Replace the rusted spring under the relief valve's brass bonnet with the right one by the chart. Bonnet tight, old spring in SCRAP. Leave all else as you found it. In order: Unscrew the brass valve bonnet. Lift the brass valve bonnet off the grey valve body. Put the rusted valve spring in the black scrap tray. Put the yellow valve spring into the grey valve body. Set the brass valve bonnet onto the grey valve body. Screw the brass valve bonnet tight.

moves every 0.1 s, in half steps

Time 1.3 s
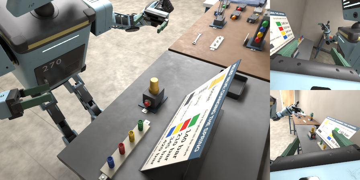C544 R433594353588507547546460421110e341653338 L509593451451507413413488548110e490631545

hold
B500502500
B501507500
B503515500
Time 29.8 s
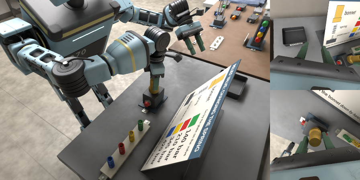C544 R516633400500600500504500400047e450588359 L567614429538564434413500450044e543625528

R500500500498606502500
R500500500498606502500
R500500500498606500500
R500500500498606500500
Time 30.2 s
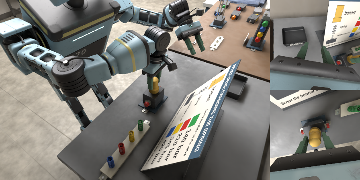C544 R516633400500600500432500427047e451587359 L567614429538564434413500450044e543625528

R500500500500604502500
R500500500500606502500
R500500500498606502500e502488502
R500500500498604500500
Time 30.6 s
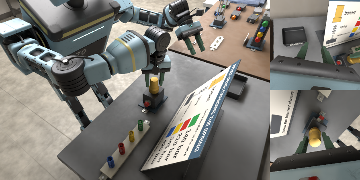C544 R516633400500600500400500496047e451586359 L567614429538564434413500450044e543625528

R500498500498598500500
R500500498500562500500
R502500500500522500500
hold
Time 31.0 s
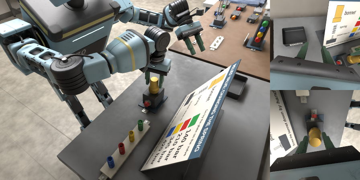C544 R516633400500600500409500542047e450585359 L567614429538564434413500450044e543625527

R500500500
R498500500500500500460
R500500500500500500460
R500500500500500500460
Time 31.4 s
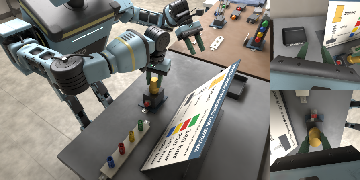C544 R516633400500600500409500542034e450585359 L567614429538564434413500450044e543625527

hold
R500500500500492500500
R500500500502456500500
R500500500502418500500
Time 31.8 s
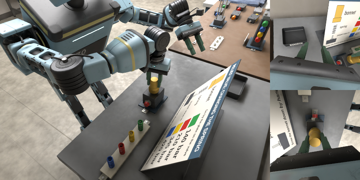C544 R516633400501600499405501530034e450585359 L567614429538564434413500450044e543625527

R500500500502398500500
R500500500502394500500
R500500500502394500500
R500500500502394500500
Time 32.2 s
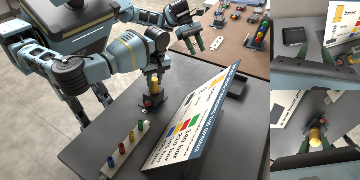C544 R516633400501600499411500455034e450586359 L567614429538564434413500450044e543625527

R500500500502394500500
R500500500502394500500
R500500500502396500500
R500500500502394500500
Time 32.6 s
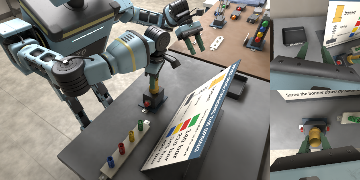C544 R516633400500600499469500405034e451587359 L567614429538564434413500450044e543625527

R500500500502394500500
R500500500504394501500
R500500500504394501500
R500500500504396501500
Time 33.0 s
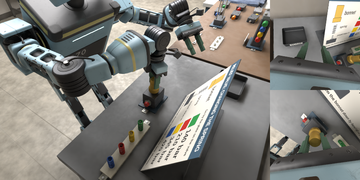C544 R516633400500600499537499407034e451588359 L567614430538564434413500450044e543625527

R500500500504396501500
R500500500504394501500
R500500500506394501500
R500500500506394503500
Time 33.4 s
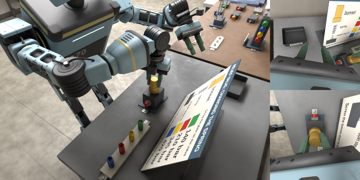C544 R516633400501600499595499470034e451588359 L567614430538564434413500450044e543625527

R500500500504394503500
R500500500504394503500
R500500500502396502500
R500500500502396502500
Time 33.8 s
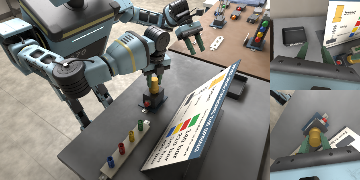C544 R516633400501600500589499546034e451589359 L567614429538564434413500450044e543625527

R500500500502394502500
R500500500502394500500
R500500500502394500500
R500500500502394500500
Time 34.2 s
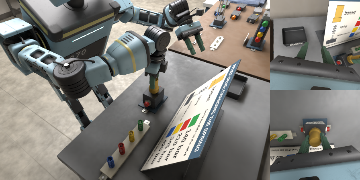C544 R516633400500600500530500595034e451589359 L567614429538564434413500450044e543625527

R500500500502394500500
R500500500502402498500
R500500500502438500500
R500500500502476500500
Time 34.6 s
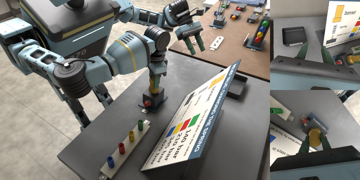C544 R516633400500600499466501594034e451589359 L567614429538564434413500450044e543625527

hold
hold
R500500500502500500512
hold
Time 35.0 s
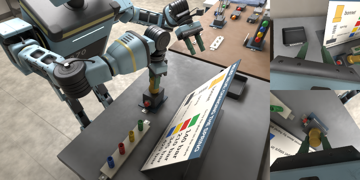C544 R516633400500600499464501593042e451589359 L567614429538564434413500450044e543625527

hold
hold
R500500500500508500500
R500500500500544500500
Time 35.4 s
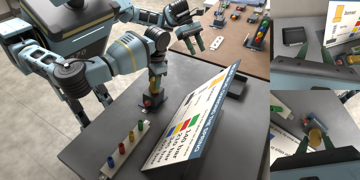C544 R516633400500600500466500594046e451589359 L567614429538564434413500450044e543625527

R500500500500584500500
R500500500500602500500e502492500
R500500500498604502500
R500500500498604502500
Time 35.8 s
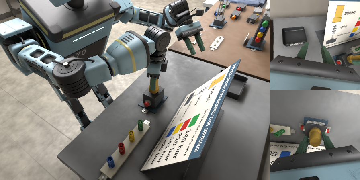C544 R516633399500600500533500594046e451588359 L567614429538564434413500450044e543625527

R500500502500606500500
R500500500500606500500
R500500500498606502500
R500500500498606502500
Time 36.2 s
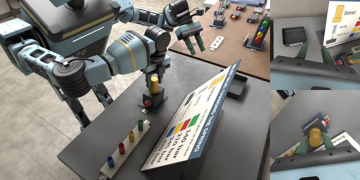C544 R516633400500600500590500543046e451588359 L567614429538564434413500450044e543625527

R500500500498606500500
R500500500498606500500
R500500500500604500500
R500500500500604500500
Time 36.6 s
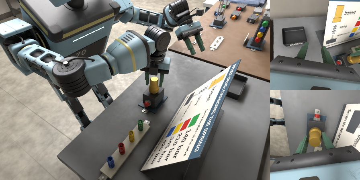C544 R516633400500600500594500466046e451588359 L567614429538564434413500450044e543625527

R500500500498606502500
R500500500498606502500
R500500500498606500500
R500500500500604500500
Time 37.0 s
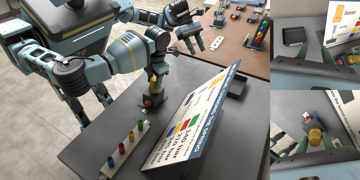C544 R516633400500600500542500409046e451587359 L567614429538564434413500450044e543625527

R500500500500606500500
R500500500498606502500
R500500500498606502500
R502500500498606500500
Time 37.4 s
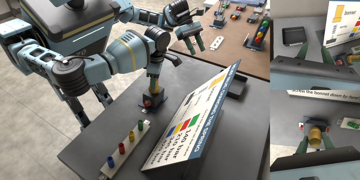C544 R516633400500600500465500406046e451587359 L567614429538564434413500450044e543625527

R500500500498604500500
R500500500500604502500
R500500500500606502500
R500500500498606500500
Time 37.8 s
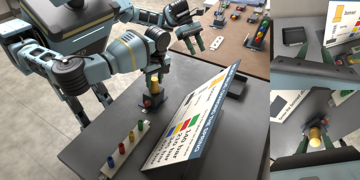C544 R516633400500600500409500458046e451586359 L567614429538564434413500450044e543625527

R500500500498606500500
R500500498500606502500
R500500500500598502500
R500500500500562500500
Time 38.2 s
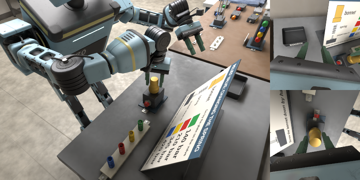C544 R516633400500600500406500533046e451585359 L567614429538564434413500450044e543625527

R500500500500522500500
hold
hold
R500500500500500500460
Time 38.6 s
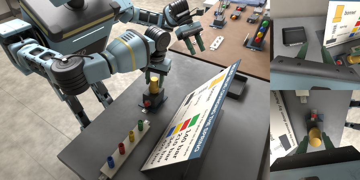C544 R516633400500600500409500542046e450585359 L567614429538564434413500450044e543625527

R500500500500500500460
R500500500500500500462
hold
R500500500500476500500
